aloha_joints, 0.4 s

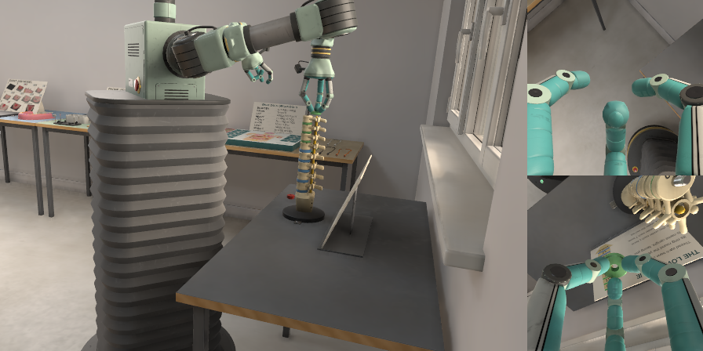R joints 113 43 -103 112 140 -105 116, 447 -204 393, 0 0 -100, 96 -27 0, 19, tips 0 -16 146, 15 8 146, -17 9 146. L joints 99 60 -81 123 103 -112 -141, 532 323 435, 58 15 -80, 48 -85 19, 43, tips 0 29 138, 34 -20 147, 18 11 95. Torso joints 446. Base. Camera -354 -1343 523, 47 85 -25, 88 -47 5
[1.719, 1.051, -1.416, 2.139, 1.804, -1.960, -2.452, 0.30, 0.000, 0.029, 0.138, 0.034, -0.020, 0.147, 0.018, 0.011, 0.095, 1.978, 0.759, -1.799, 1.961, 2.441, -1.833, 2.016, 0.13, 0.000, -0.016, 0.146, 0.015, 0.008, 0.146, -0.017, 0.009, 0.146, 0.446, 0.000, 0.000, 0.000]

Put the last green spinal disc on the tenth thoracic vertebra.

[1.721, 1.051, -1.417, 2.141, 1.805, -1.961, -2.450, 0.30, 0.000, 0.029, 0.138, 0.034, -0.020, 0.147, 0.017, 0.011, 0.095, 2.028, 0.532, -1.854, 1.768, 2.491, -1.760, 2.254, 0.03, 0.000, -0.011, 0.144, 0.009, 0.005, 0.143, -0.010, 0.006, 0.143, 0.446, 0.000, 0.000, 0.000]
